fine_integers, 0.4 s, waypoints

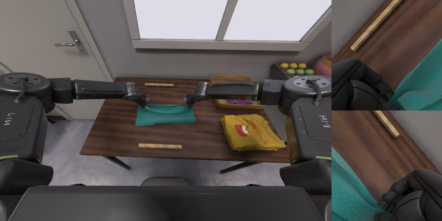R 561 -145 799, -13 -2 -99, 98 14 -13, 5, tips 14 31 104, 18 48 105, 4 49 105, -10 44 103, -23 44 92. L 561 140 798, -14 1 -99, -98 13 14, 4, tips 14 -29 104, 17 -47 106, 4 -45 105, -11 -40 103, -23 -40 92. Base. Head 0 54. Camera 128 0 1340, 59 0 -81, 0 -100 0
56091,-14488,79892,-19946,-23086,1558,466,1353,3112,10393,1814,4806,10516,385,4871,10521,-1045,4361,10293,-2312,4410,9156,56072,13981,79773,20038,-22917,-1517,447,1363,-2905,10442,1681,-4719,10584,375,-4506,10525,-1072,-4017,10294,-2275,-4038,9206,0,0,0,16,9409

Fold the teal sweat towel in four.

58897,-14465,82344,-20347,-23406,747,0,1455,5063,9570,1709,3716,10106,401,4217,10221,-1022,4233,10244,-2309,4406,9157,58925,14155,82260,20402,-23335,-871,0,1450,-4955,9583,1715,-3390,10068,400,-3903,10230,-1094,-3901,10258,-2280,-4033,9206,-2,-21,-2,45,9404
